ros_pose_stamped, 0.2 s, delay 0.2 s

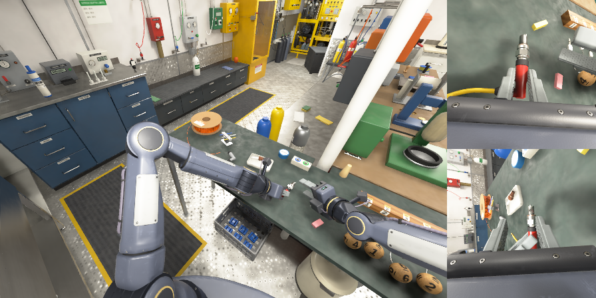R 499 -177 120, 77 44 -47, -23 -49 -84, 44. L 499 -109 67, 39 -68 -62, -55 -71 44, 20. Base. Camera 54 20 652, 72 19 -67, 25 -97 0
right_pose: {position: {x: 0.4995, y: -0.1767, z: 0.1201}, orientation: {x: -0.799, y: 0.309, z: -0.325, w: 0.401}}
right_gripper: {position: 0.0439}
left_pose: {position: {x: 0.4987, y: -0.1095, z: 0.0666}, orientation: {x: 0.876, y: -0.204, z: 0.297, w: 0.321}}
left_gripper: {position: 0.0199}
base: {forward: 0.0000, left: 0.0000, turn_left: 0.000}

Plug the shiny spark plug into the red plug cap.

right_pose: {position: {x: 0.4894, y: -0.1968, z: 0.1558}, orientation: {x: -0.818, y: 0.311, z: -0.318, w: 0.366}}
left_pose: {position: {x: 0.4973, y: -0.1110, z: 0.0461}, orientation: {x: 0.895, y: -0.249, z: 0.325, w: 0.176}}
left_gripper: {position: 0.0000}
base: {forward: 0.0002, left: 0.0000, turn_left: 0.000}
